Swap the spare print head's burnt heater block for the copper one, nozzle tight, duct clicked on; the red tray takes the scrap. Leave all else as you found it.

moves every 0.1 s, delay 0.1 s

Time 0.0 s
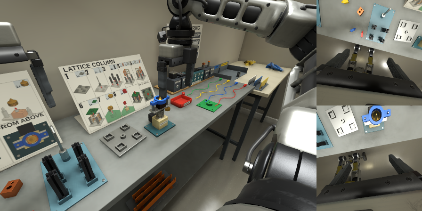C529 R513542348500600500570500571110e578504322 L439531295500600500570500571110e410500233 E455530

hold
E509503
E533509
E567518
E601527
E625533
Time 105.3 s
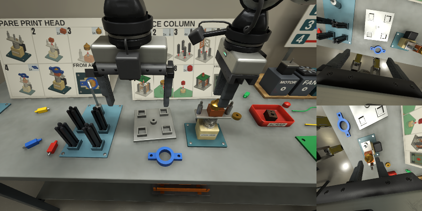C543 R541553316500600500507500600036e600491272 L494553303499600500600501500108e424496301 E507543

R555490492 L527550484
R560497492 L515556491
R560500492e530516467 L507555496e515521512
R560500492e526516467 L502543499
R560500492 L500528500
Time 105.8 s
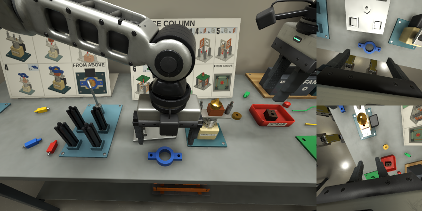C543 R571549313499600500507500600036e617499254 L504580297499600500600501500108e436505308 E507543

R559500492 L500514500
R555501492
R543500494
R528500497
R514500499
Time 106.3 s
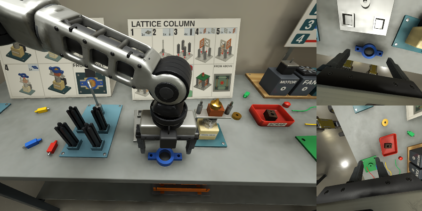C543 R599549309499600500507500600036e625509243 L504585297500600500600500500108e436507308 E507543

hold
hold
hold
L499506501
L499513501
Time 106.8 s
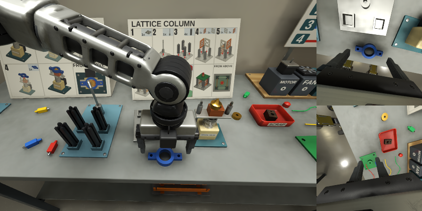C543 R600549309500600500507500600036e625509243 L504585297500600500600500499108e436507309 E507543

L500518500
L500520500
L500517500
L500512500
hold
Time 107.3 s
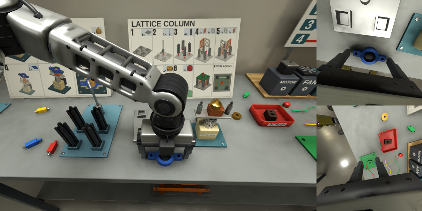C543 R600549309500600500507500600036e625509243 L504594297500600500600500500108e438512310 E507543

L500502500
hold
L500500500500500500460
L500500500500500500460
L500500500500500500460
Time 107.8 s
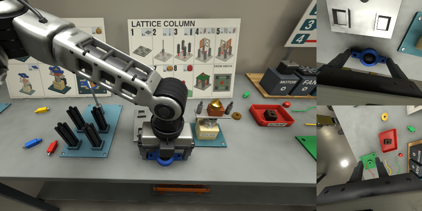C543 R600549309500600500507500600036e625509243 L504595297500600500600500499095e438513310 E507543

L500500500500500500490
L500500500500500500490
L500500500500500500490
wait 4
L500489500
L500477500
L500461500e492479493
L500449500e491473490
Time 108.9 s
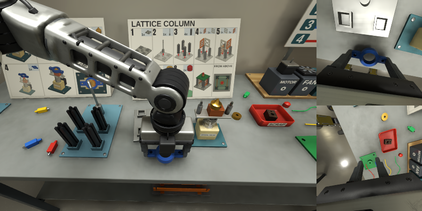C543 R600549309500600500507500600036e625509243 L504586297500600500600500500095e436508309 E507543

L502441501e492471488
L505440503e496473488
L513443508e505477490
L523449513e518482493
L536463520e533490497
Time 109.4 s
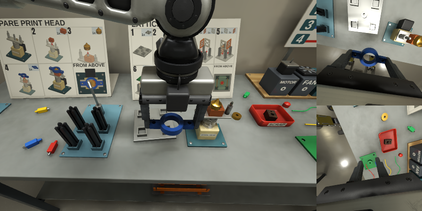C543 R600549309500600500507500600036e625509243 L509555300500600500600500500095e437495303 E507543

L546478526500501500500e545497499
L551492530
L550503530
L540511524
L527515516
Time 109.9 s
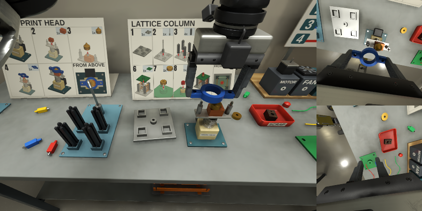C543 R600549309500600500507500600036e625509243 L534551315499600499600501499095e462498303 E507543

L513516509
L505514504
L501508501
hold
hold
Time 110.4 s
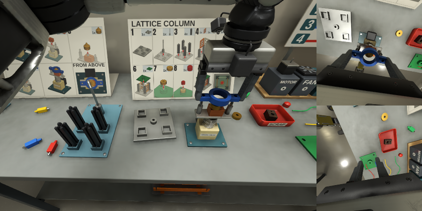C543 R600549309500600500507500600036e625509243 L537556317500600500600500499095e465501303 E507543

hold
L500501500
L500503501
L500505501
L500507500
L500508500
L500508500
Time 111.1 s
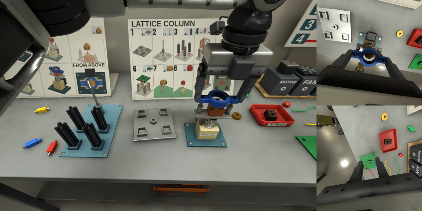C543 R600549309500600500507500600036e625509243 L537558317500600500600500499095e465502304 E507543

L500507500
L500506500
L500504500e500498499
hold
hold
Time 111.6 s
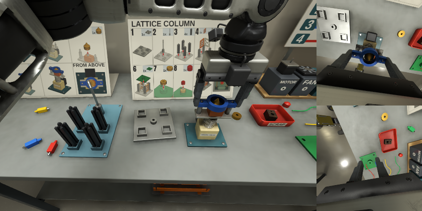C543 R600549309500600500507500600036e625509243 L537561317500600500600500499095e465502304 E507543

L500505500
L500509500
L500512500
L500515500
hold
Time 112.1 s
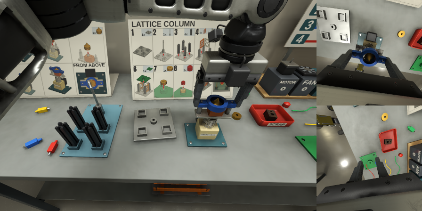C542 R600549309500600500507500600036e625509243 L537561317500600500600500499095e466503305 E507543

L500514500
L500510500
L500506500
L500502500
L500498500
hold
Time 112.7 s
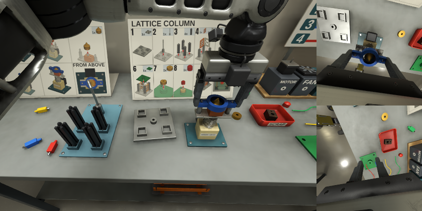C543 R600549309500600500507500600036e625509243 L536561317500600500600500499095e465503304 E507543

hold
hold
hold
L500497500500500500515
hold
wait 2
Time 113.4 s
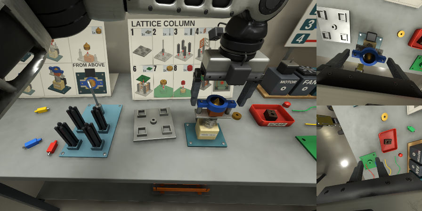C543 R600549309500600500507500600036e625509243 L537560317500600500600500499110e465502304 E507543

L500500500
L500492500
L497483500
L485476501
L469476503
L454483504e455487503
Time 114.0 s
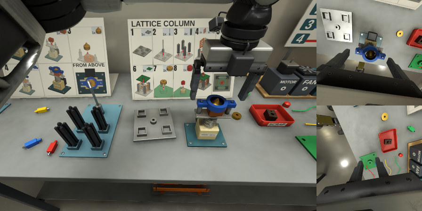C543 R600549309500600500507500600036e625509243 L530551317500600500600500499110e459498304 E507543

L446492504e447491502
L445498505e447496500
L449501505
L461501503
L474500502
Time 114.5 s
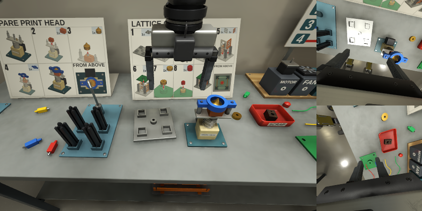C543 R600549309500600500507500600036e625509243 L505549319501600500600499499110e433497303 E507543

L488500501
hold
hold
L500500500
hold
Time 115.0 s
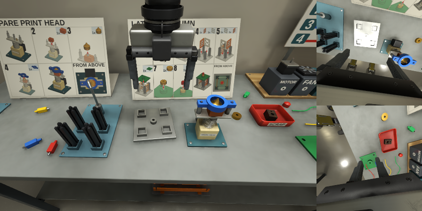C543 R600549309500600500507500600036e625509243 L501549319500600500600500499110e430497303 E507543

hold
hold
hold
hold
hold
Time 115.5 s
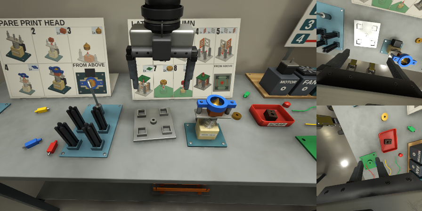C543 R600549309500600500507500600036e625509243 L501549319500600500600500499110e430497303 E507543

hold
